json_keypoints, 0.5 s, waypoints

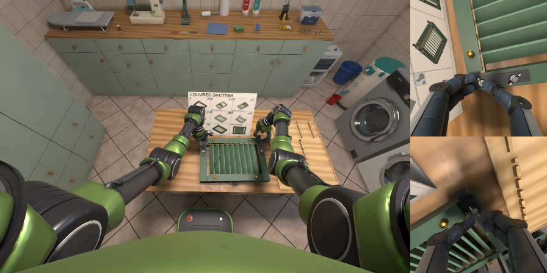R 582 -348 85, -26 -12 -96, -36 -91 21, 10, tips 0 -14 146, 12 13 147, -12 13 146. L 576 16 86, 14 -24 -96, -95 25 -20, 11, tips 0 15 145, 12 -13 147, -12 -13 146. Base. Camera 102 -1 965, 49 1 -87, 2 -100 0
{"right": {"points": [612.8, -333.6, 200.3, 587.3, -334.4, 82.1, 576.4, -362.0, 88.5], "thumb": [0.0, -14.4, 145.5], "index": [11.5, 13.0, 146.7], "middle": [-11.5, 13.1, 146.3]}, "left": {"points": [558.5, 44.8, 201.0, 560.6, 19.5, 82.7, 590.4, 11.8, 89.1], "thumb": [0.0, 15.2, 144.9], "index": [11.5, -13.3, 146.6], "middle": [-11.5, -13.3, 146.2]}, "base": [0.0, 0.0, 0.000]}

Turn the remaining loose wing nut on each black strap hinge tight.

{"right": {"points": [577.5, -318.5, 200.1, 570.3, -343.4, 82.0, 594.3, -361.1, 88.2], "thumb": [0.0, -14.4, 146.0], "index": [11.5, 14.0, 146.7], "middle": [-11.5, 12.6, 146.4]}, "left": {"points": [546.6, 9.1, 201.4, 571.9, 4.6, 83.1, 586.9, 31.2, 89.4], "thumb": [0.0, 15.1, 145.9], "index": [11.5, -13.1, 146.8], "middle": [-11.5, -14.1, 146.5]}, "base": [-0.1, 0.1, 0.000]}
